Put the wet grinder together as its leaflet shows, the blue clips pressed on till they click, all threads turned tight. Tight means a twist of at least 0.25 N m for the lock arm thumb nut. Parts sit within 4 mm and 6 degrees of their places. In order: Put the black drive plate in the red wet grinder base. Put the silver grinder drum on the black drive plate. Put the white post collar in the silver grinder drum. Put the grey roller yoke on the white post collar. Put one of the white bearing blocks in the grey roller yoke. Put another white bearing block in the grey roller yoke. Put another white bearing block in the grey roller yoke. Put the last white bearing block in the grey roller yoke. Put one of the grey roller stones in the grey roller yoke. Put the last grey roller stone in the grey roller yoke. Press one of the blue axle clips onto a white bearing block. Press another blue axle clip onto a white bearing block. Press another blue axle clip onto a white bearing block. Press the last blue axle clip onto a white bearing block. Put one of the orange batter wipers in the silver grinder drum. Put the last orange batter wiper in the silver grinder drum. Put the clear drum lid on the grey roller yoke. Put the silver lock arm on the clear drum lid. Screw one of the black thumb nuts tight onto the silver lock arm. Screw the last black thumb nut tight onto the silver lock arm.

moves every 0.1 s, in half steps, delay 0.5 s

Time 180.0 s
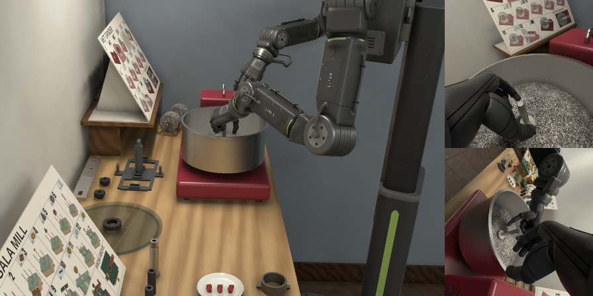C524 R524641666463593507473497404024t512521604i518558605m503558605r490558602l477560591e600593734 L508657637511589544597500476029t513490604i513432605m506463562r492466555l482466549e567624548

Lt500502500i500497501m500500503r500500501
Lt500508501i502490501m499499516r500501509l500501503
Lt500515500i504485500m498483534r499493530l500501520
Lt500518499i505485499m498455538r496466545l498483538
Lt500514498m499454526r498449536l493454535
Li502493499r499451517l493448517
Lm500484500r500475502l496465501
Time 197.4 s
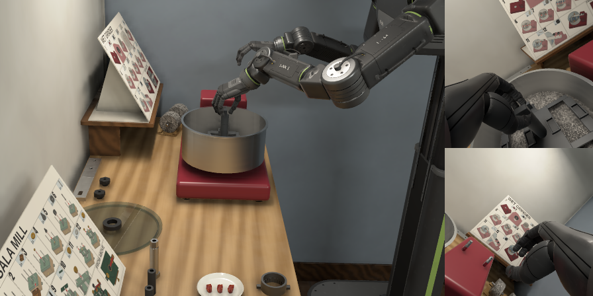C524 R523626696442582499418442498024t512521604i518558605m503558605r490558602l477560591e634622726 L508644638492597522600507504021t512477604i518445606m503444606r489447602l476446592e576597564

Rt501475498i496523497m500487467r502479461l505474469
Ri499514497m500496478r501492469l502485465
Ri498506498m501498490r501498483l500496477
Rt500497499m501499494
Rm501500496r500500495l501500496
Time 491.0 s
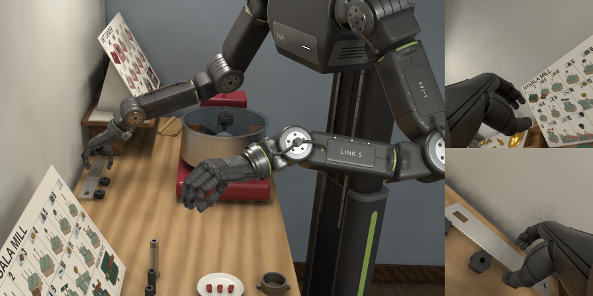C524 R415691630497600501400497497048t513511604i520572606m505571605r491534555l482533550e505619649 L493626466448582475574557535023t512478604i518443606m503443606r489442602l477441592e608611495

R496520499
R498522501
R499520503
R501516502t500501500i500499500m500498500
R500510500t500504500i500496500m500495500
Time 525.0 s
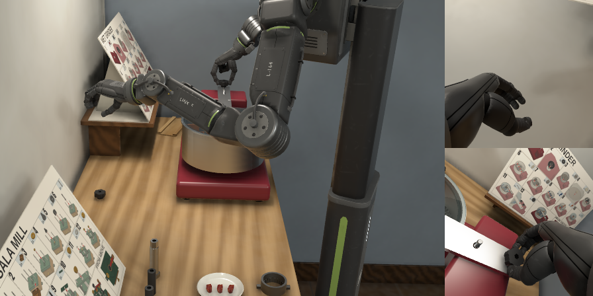C524 R507639692501600500407501536024t511522604i520559605m505557604r492534549l482534544e591585726 L428626581447582522575558468023t512478604i518443606m503443606r489442602l477441592e525611515

R503496503499364503500t500499499i500502500m500502500
R499494504497370503500i500499500
R495494506497370503500t501497500i500499500r500500502l500500502
R496494501495366504500t501497501
R497494497494358502500e424530499
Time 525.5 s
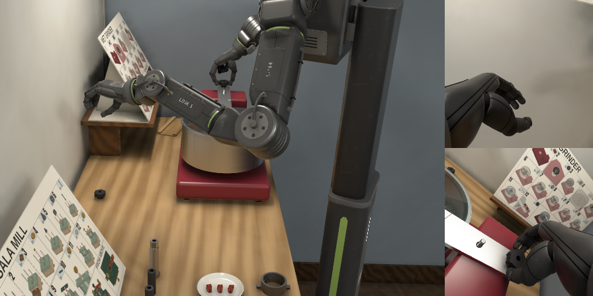C524 R507639691503600501400503492031t511519604i520563605m505562604r492534550l482533544e592577730 L428626580447582522575558468023t512478604i518443606m503443606r489442602l477441592e525611515

R498492494494354502500
R499492496494374500500t501505501i500501501m500496501r499500504l500500504
R501494496496418499500t501511501m500491501e437518493
R501496497t502507499i500497500m500498500
R504498499500488500500t502517495i499489498m500494497r500501499l500501499
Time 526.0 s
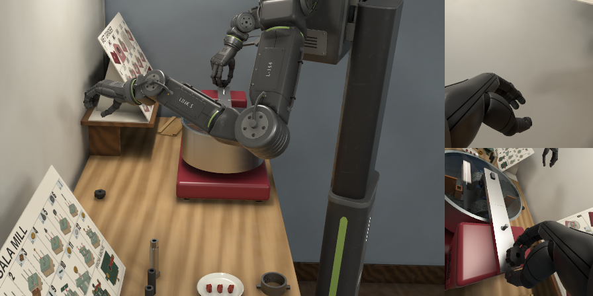C524 R507639693501600502448503415035t511515604i520563605m505562604r492534552l482533546e584575732 L428626580447582522575557468023t512478604i518443606m503443606r489442602l477441592e526611515

R504498499500520500500t502522491i499486496m500491495r500500497l501500498
R504498499500566500500t501517494i499490498m500492497l501501498
R504498499502608499500t502520493i499490497m500491496r500500498l501501498
R504498499503634501500t503523492i498489497m499489496r500500498l501500498
R504498499501640502500t504526490i498487496m499488495r500500498l500500498
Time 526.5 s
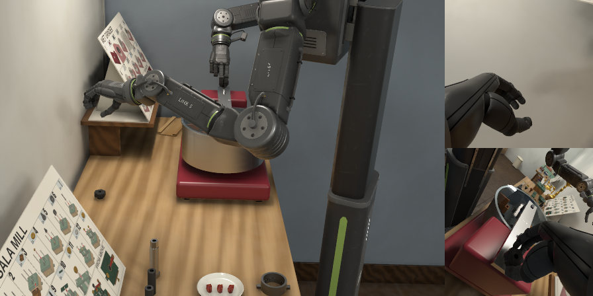C524 R506639692500600500501500400026t513521604i520561605m505559605r491534555l482533550e573578731 L428626580447582522575557468023t512478604i518443606m503443606r489442602l477441592e526611514

R501498497499636504500t505529488i498485496m499486495r500500498l500500498
R501498497497630505500r500500498l500500498
R501498496499630504500t505528488r500500498
R499496496499634504500i497485496r500501498l500501498
R497496497500642506500
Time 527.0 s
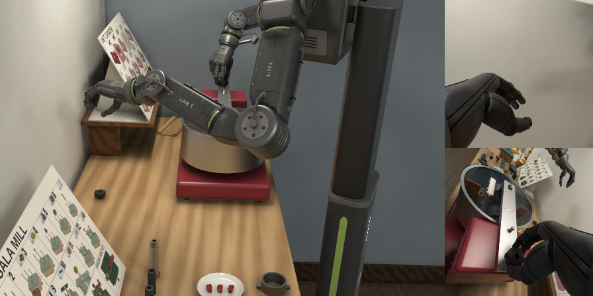C524 R507639692502600502438503422023t511523604i520560605m505558604r492534551l483533546e586573732 L428626580447582522575558468023t512478604i518443606m503443606r489442602l477441592e526611514

R497496499502638508500t504522492i498489497m500490496l500500499
R498496501502602506500t501508498i500496499m500497499r500499500l500499501
R498496501501548504500t500501500i501501500m500501500r500499501
R498496501501476502500t501500500i500502500m500502500
R500498500500416500500t501500500i500503500m500502500
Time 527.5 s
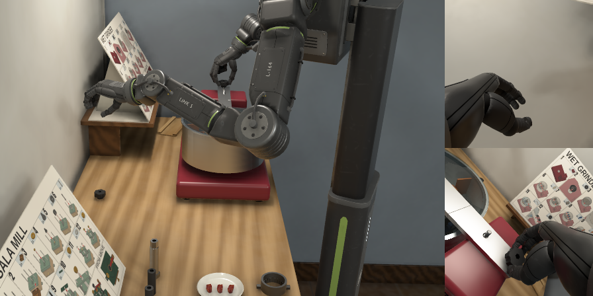C524 R507639692503600500401503514023t511522604i520559604m504558604r492535548l482534543e591576730 L428626581447582522575557468023t512478604i518443606m503443606r489442602l477441592e525611515

R502498499500378500500t501500499i500503500m500503500
R503498501498364501500t500499499i500503500m500504500
R501496504497366503500i500501500
R497494505497370503500i500499500
R495494504497370503500t500498500r500500501l500500501
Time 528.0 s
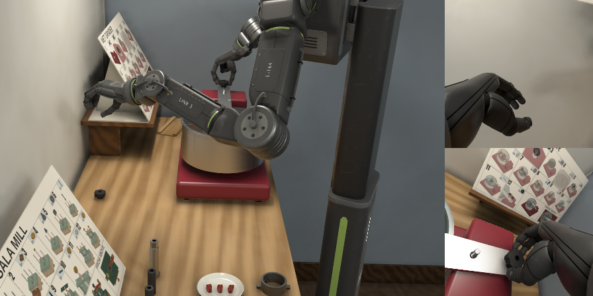C524 R507639692502600500404502527029t511519604i521561604m504560604r492534549l482533544e590581729 L428626580447582522575557468023t512478604i518443606m503443606r489442602l477441592e525611515

R496492499495364504500t501497501i500500501m501499501r500500502e438514503
R497492497494358502500
R499492496492354502500i499500500r500500502l501500501
R499494496494380502500l501500501e415528491
R499494496496424501500r500500502l500500501
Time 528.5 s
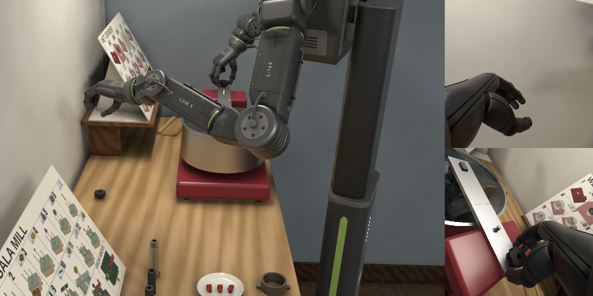C524 R507640693503600503428504431033t511517603i521563605m504563604r492534550l482533545e588571732 L428626580447582522575557468023t512478604i518443606m503443606r489442602l477441592e525611515

Rl500500501
Rm500501500r500500502l500500501
R504498499i500501500l500500501
Rr500500502l500500501
Rt501503500i500497500m500497500l500500503
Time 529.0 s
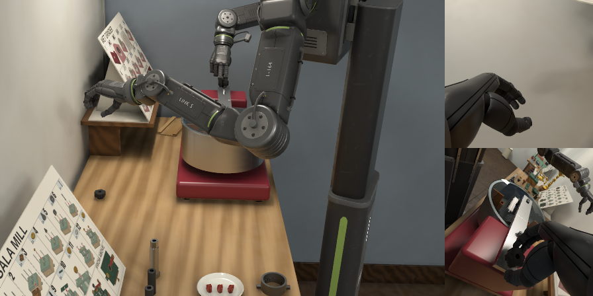C524 R506639692500600500500500400035t512515604i520563605m505562605r492533553l482533546e573576731 L428626581447582522576557468023t512478604i518443606m503443606r489442602l477441592e526611515

R500500500500502500500t501509500i500491500m500491500
Rt501504500i500499501m500498500
R502498499500504500500t501514497i499495499m500495498r500501499l501500499
R502500499500514500500t502524492i498489497m500490495r500500497l501500498
R502500499500554500500t503531487i498484495m499485494
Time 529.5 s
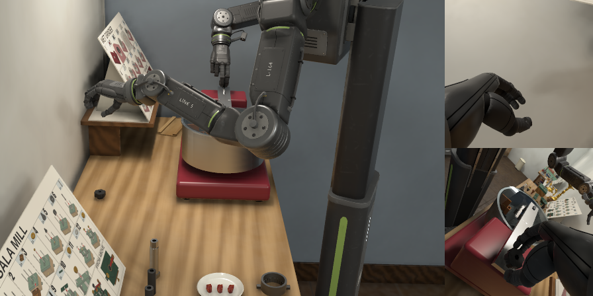C524 R506639692500600500503500400035t512515604i520563605m505563605r492533555l482533548e572577731 L428626580447582522575558468023t512478604i518443606m503443606r489442602l477441592e526611515

R502500499500596500500l500500498
R504500499502628499500t505531487i498482495m499484494r500500498l500500498
R504500499503638501500m500484494r500500498
R502500499501638502500r500500498l501500498
R501500497499632504500t505531486i497482494r500500498
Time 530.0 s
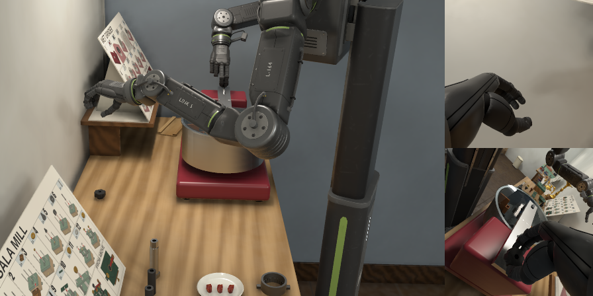C524 R506639692501600501486501401023t512523604i520560605m505558604r492534553l482533548e574576732 L428626581447582522575557468023t512478604i518443606m503443606r489442602l477441592e526611515

R503500497497630505500
R501500497499632504500r500501498l500500498
R499498498500638506500
R497498499502642506500t505529488i499484495m500486495
R497496499502614506500t502514496i499493498m500494498l500500501
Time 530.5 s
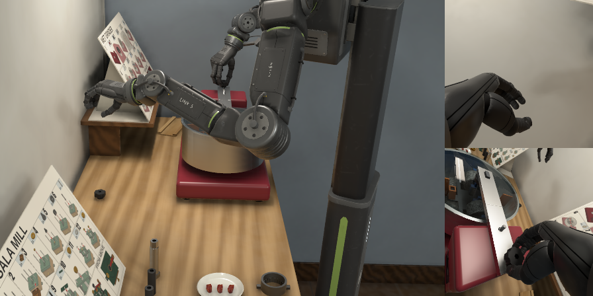C524 R507639692503600502412503454023t512522604i520559605m505558604r492533550l483533545e588570733 L428626580447582522575558468023t512478604i518443606m503443606r489442602l477441592e525611515

Rt500501500i500501500m500501500r500499501
R498498501503496501500t501500500i499502500
R500500500502430499500t501500500i500503500m500502500
R502502499502386499500t502500499i500503500m500502500
R504500501500366500500t501499499i500504500m500504500
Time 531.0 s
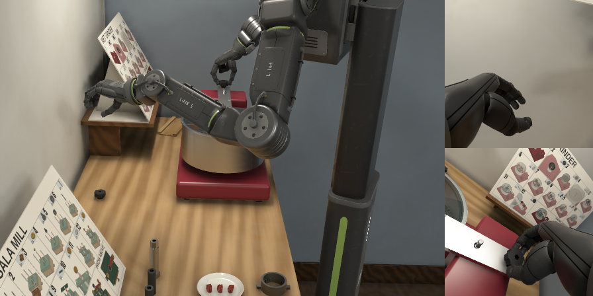C524 R507639692501600499406501535024t511521604i520558605m505558604r492534548l482533544e588581729 L428626581447582522575558468023t512478604i518443606m503443606r489442602l477441592e525611515

R503498503498364501500t501496499m500504500r500500502l500500501
R500496506497368503500t501496500i500501500l500500503
R497494505497370503500r500500504
R497494503497366503500t500499501
R497494499495358504500t500500501m500500501r499501503l500500501
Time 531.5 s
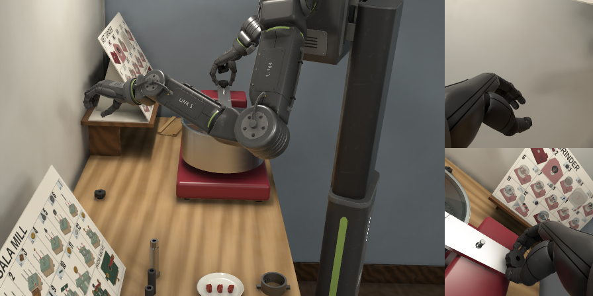C524 R507640691503600501400503495030t512518604i520562605m505561605r492533549l482533545e590574731 L428626580447582522575558468023t512478604i518443606m503443606r489442602l477441592e525611515

R499494496494354502500i500500501r500500502l500500501
R498494494494368500500t500504500i500501500m500496500r500500502l500500502
R501494496496412499500t500510500i500501500m500491500r500500501
Rt500503500i500498500m500498500
R501496497500486500500t501511497i500492499m500496498r500501499l500500499
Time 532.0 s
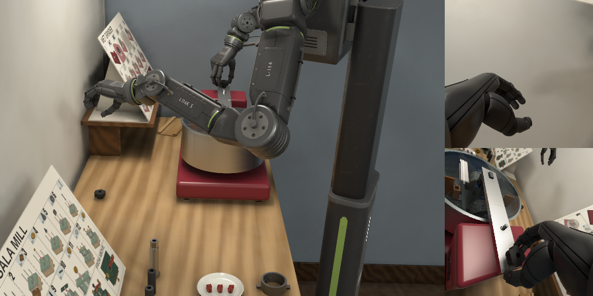C524 R507640693502600503446503416037t512514604i520564605m505564605r492533554l482533548e584572733 L428626580447582522575557468023t512478604i518443606m503443606r489442602l477441592e526611515

R504498499500516500500t502520493i499487498m500491496r500500497l500500498
R504500499500562500500t502525491i499487497m500488495l501500498e540478508
R504498499500604500500t502520494i499490498m500490497l501501498
R504498499503630501500t504525491i498486497m500487496r500500498l501501498
R504498499501638502500t505528489i498484496m499485495r500500498
